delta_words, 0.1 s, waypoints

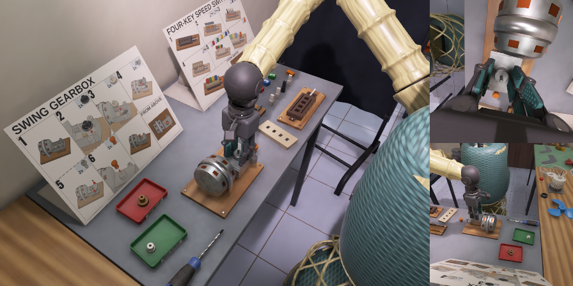R 64 667 614, 1 100 0, -77 0 64, 38. Camera 761, 0 72 70, 100 0 0

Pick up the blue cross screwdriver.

R up 20 ccw 1
